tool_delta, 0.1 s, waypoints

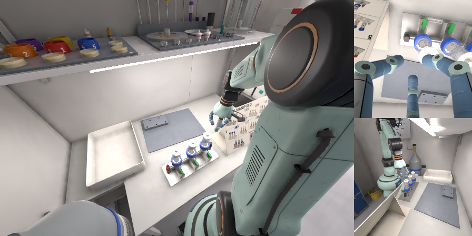R 212 465 425, -5 100 -2, -99 -5 -14, 34, tips 0 -25 147, 22 13 146, -22 13 147. Base. Camera 724, 0 69 72, 100 0 0

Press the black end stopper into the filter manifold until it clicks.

R545533487503499509501t500500499i501500499m500500500 B501500500
